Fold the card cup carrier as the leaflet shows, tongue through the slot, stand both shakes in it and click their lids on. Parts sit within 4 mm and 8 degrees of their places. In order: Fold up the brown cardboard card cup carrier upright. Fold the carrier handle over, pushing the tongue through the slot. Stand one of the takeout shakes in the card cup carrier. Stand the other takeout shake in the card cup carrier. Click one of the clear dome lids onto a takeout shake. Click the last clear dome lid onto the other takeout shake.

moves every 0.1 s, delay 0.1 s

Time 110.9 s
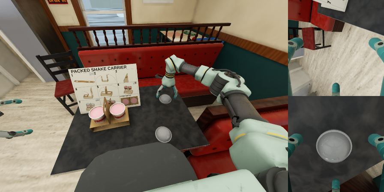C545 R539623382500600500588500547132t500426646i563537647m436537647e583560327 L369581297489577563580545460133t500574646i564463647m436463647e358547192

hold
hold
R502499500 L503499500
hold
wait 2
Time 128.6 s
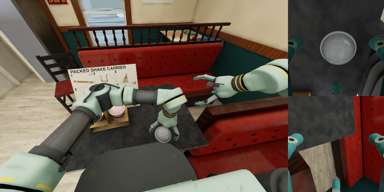C545 R573582341474576559548457577133t500426647i564537647m436537647e640549260 L525623310500600500568500427133t500574646i564463647m436463647e455564312

L499507497t500497500i498501500m501501500
L500516495t500494500i496502500m508505500
L500525494
L500528495i496502500m503502499
L500526497t500498501i496502500m503501500
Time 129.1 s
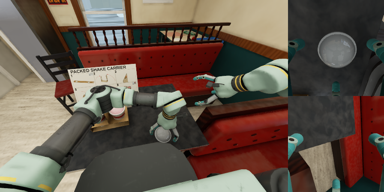C545 R573582341474576559548457577133t500426647i564537647m436537647e639549260 L525627309500600499568500427122t500569646i561465647m442466647e455567311

L499522498t500498500i496502500
L499514499t500498500i497502500m502501500
L499507499t500497500
Lt500491501i487508501m513508501
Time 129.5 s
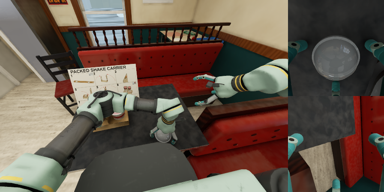C545 R573582341474576559548458577133t500426647i564537647m436537647e639549260 L525634308500600499568500427117t500567647i557467647m444467647e455572310

Lt500498500i500501500m500500499
Lt500491501i487508501m512507501
Lt500503499i505497499m493496499
Li506497499m495497499
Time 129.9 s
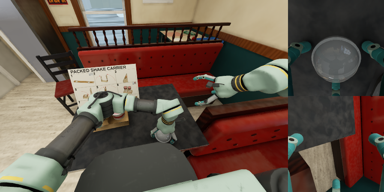C545 R573582341474576559548457577133t500426647i564537647m436537647e640549260 L525636309500600500568500427104t500561647i552470647m449471647e455573310

Li509495499m491495499
Li507496499m496498500
Lt500492500i495503500m506503500
Lt500484500i490506500m510506500
